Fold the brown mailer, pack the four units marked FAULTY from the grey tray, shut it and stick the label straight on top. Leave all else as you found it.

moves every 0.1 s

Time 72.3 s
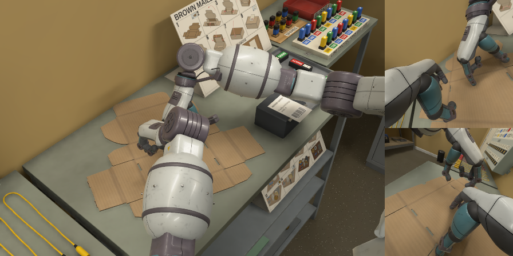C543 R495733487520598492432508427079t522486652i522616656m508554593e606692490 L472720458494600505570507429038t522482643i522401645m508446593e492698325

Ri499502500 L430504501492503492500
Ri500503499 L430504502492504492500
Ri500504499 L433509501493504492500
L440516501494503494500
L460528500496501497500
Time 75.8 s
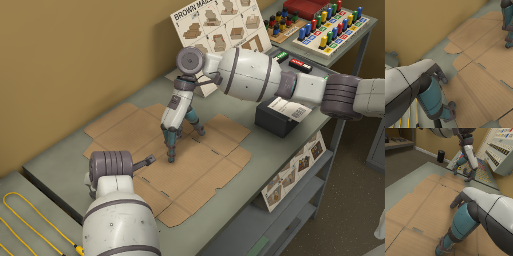C543 R494733483520598492432508427080t521486652i522620656m508554593e606694489 L446735428508599491565488425038t522482643i522402645m508446593e489690303

Ri500499500
Ri500501499
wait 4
Ri500499500
Li499501501
Ri500498501
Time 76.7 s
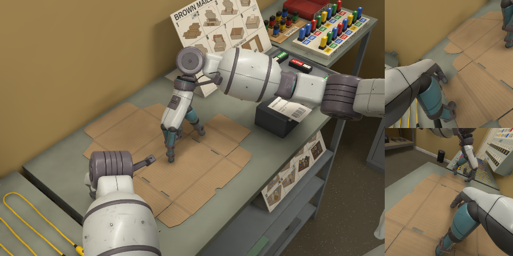C543 R494733483521598492432508427081t521486652i522621654m508554593e606694489 L446735427508599491565488425038t522482643i522402645m508446593e489690303

Ri501497501
Ri501496501
hold
Ri500495501
hold
Ri500495501 Li499500501
hold
hold
hold
hold
Li499500500
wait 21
Li499501501
Ri500497501
hold
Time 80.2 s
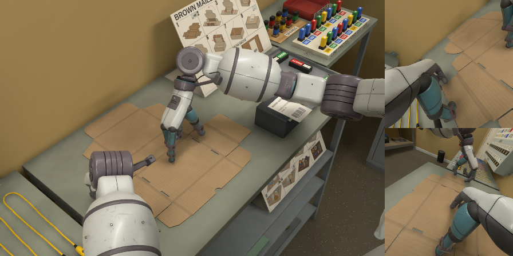C543 R494733483520598492432508427080t521486652i522618656m508554593e606694489 L446735427508599491565488425038t522482643i522402645m508446593e489690303

Ri500498501
Ri500499500
Ri500500499
Ri500501499
hold
Ri500498501 Li499500501
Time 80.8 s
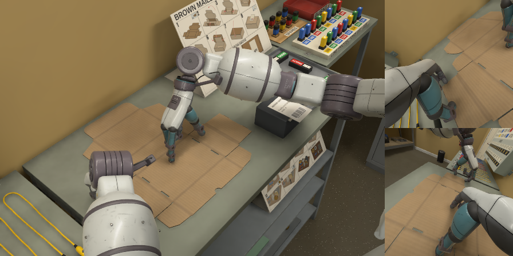C543 R495733483520598492432508427080t521486652i522620655m508554593e606694489 L446735427508599491565488425038t522482643i522402645m508446593e489690303

Ri500497501
Ri500498501
Ri500500499
Ri500501500
hold
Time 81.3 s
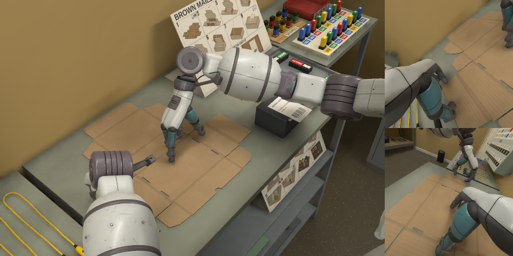C543 R495733483520598492432508427080t521486652i522619655m508554593e606694489 L446734427508599491565488425038t522482643i522402645m508446593e489690302

hold
Ri500501499 Li499500500
R499502500i500502499
hold
Ri500500501
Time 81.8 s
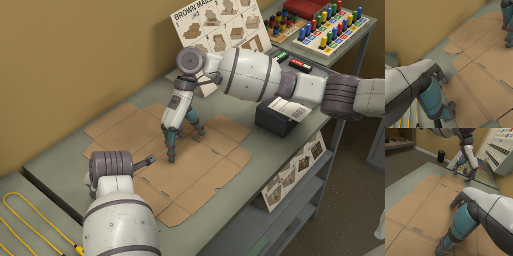C543 R495733483521598492432508427081t521486652i522620655m508554593e606694489 L446735427508599491565488425038t522482643i522402645m508446593e489690303

hold
Ri500501499
Ri500502499
Ri499505498
Ri499508497
Ri499510496
Ri499512496
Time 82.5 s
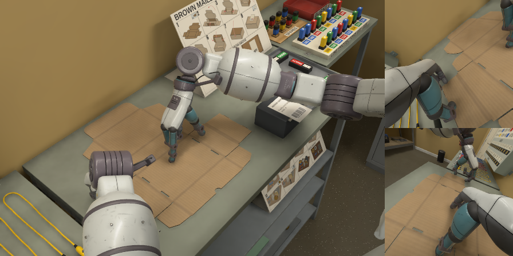C543 R495733483521597492432509427080t521486652i522620656m508554593e606694489 L446735427508599491565487425038t522482643i522402645m508446593e489690303

Ri499513495
Ri500512496
Ri500511496
Li500499500
Ri500503499
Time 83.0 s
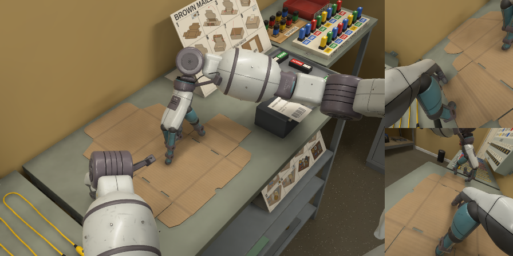C543 R495733483521597492432509427087t521486652i521633652m508554593e606694489 L446735427508599491565487425038t522482643i522402644m508446593e489690303

R500498501i500498501 L501501498499500499500
R500493502i500497501 L501490498
R502490505499502501500i500497501 L509480501500500500500i499500501
R506493510497505503500 L529474508503499503500i500501501
R510499514497506504500 L551480512506497506500i500501500
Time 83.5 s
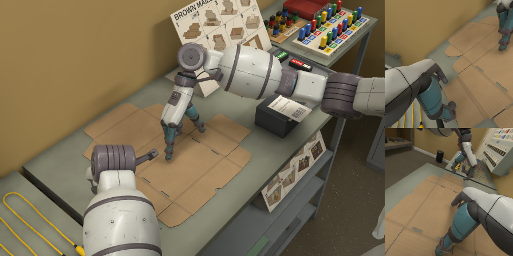C543 R495730485519598490430507429085t521486652i521630653m508554593e608693490 L450728428507599492566489425039t522482643i522401645m508446593e488689302

R509502513497505503500 L564487515508497508500
R505501508498503502500 L568493516508497508500
R502501504499502501500 L568496517508497508500e516523505
L568497517509496508500e517525511
L568495517509496509500
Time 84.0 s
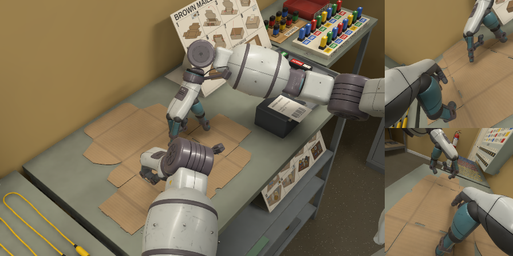C543 R497731489515598486426502433085t521486652i521630653m508554593e612695491 L482723437493600507570510429038t522482643i522402645m508446593e496699302

L569497518508497508500
L568498519508497508500
L563503522507497507500e526531532
L551512526e524526534
L537516527501500502500e519520532
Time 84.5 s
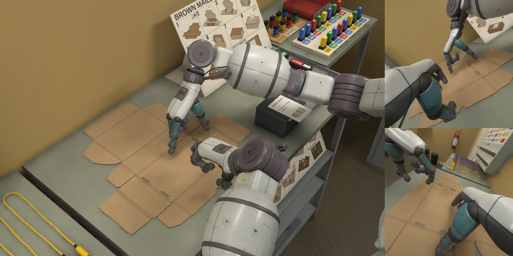C543 R498731489515598487426502433085t521486652i521630653m508554593e612695491 L513723448480596518572527436038t522482643i522402645m508446593e507714316

L523516521e515514523
L513511513500500500500e509508514
L505505506
hold
hold
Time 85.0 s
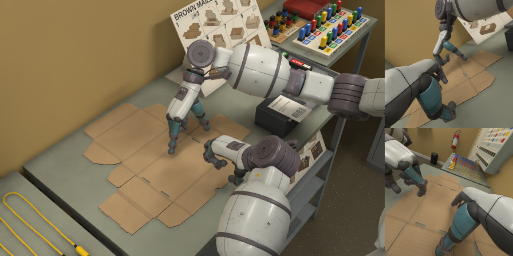C543 R497731489515598487426502433085t521486652i521630653m508554593e612695491 L519728454480596518571527436038t522482643i522402645m508446593e512719323

hold
hold
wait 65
R500507500
R500514500 L500501500
R500520499 L499508501
